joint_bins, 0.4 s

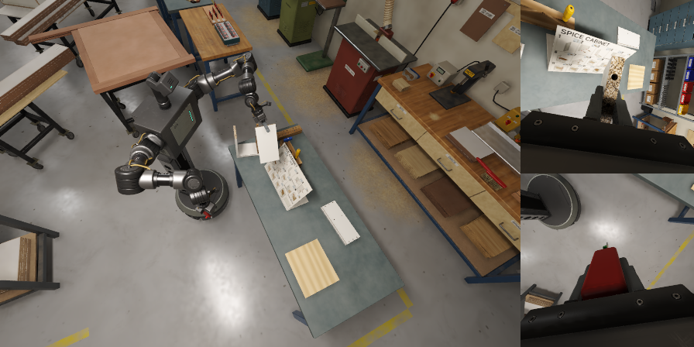R joints 144 40 -144 96 -74 37 -129, 506 -422 495, -1 1 -100, 99 -15 -1, 42. L joints 116 38 -95 113 -69 -11 27, 608 186 505, 61 -23 -76, 46 -68 57, 16. Torso joints 868. Base. Camera 853 -677 1575, -14 45 -88, 93 36 4

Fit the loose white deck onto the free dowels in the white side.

128 128 128 128 128 128 128 75 163 109 80 136 120 152 208 1 128 128 128 128
